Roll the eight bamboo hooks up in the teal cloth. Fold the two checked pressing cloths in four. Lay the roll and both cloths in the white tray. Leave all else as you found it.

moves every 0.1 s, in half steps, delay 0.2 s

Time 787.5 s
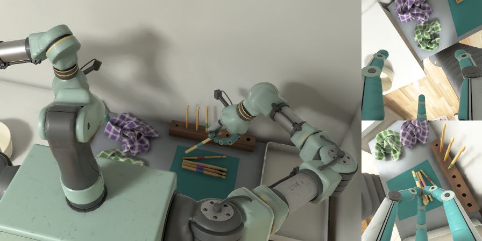C549 R526761459446583513583549526006t500490646i510505646m490505646e583703386 L428720449500600500597500476142t500582647i571459647m429459647e359673441

R507530480485528527500
R507532482483528529500
R507534484483528529500
R507534484483526529500
R507536484485528527500
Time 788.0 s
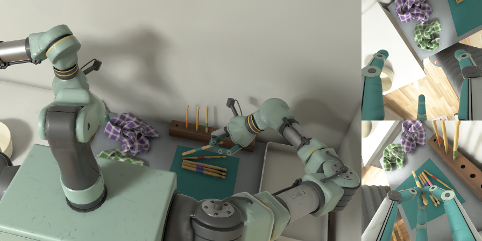C549 R527767455433573515574567504006t500490646i510505646m490506646e585709380 L428720449500600500597500476142t500582647i571459647m429459647e359673441

R507536484485528527500
R507536484485526525500
R506524490489518520500
R502512494
hold
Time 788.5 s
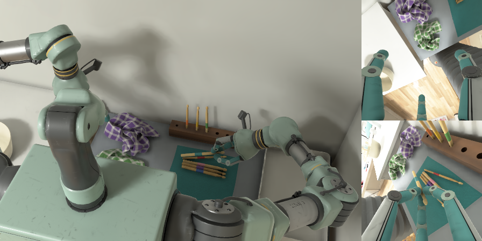C549 R528774453424562521560578485006t500490646i510505646m490506646e584716374 L428720449500600500597500476142t500582647i571459647m429459647e359673441

hold
hold
R500504498
R500512500
R502520500
R502522500
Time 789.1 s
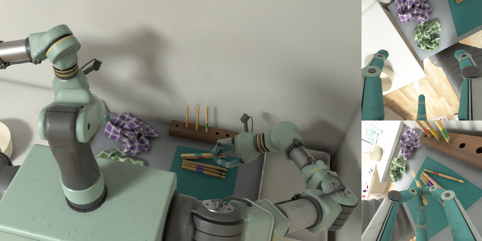C549 R528775453424562521559579484006t500490646i510505646m490506646e584717374 L428720449500600500597500476142t500582647i571459647m429459647e359673441

R504524500
R502524500
R504524498
R504524496
R504524494
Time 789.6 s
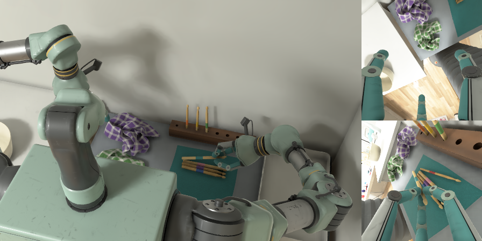C549 R529781454424561521559579484006t500490646i510505646m490506646e581720375 L428720449500600500597500476142t500582647i571459647m429459647e359673441

R504524494i491498496
R504522494
R504520496
R504520496
R502518496i490497495
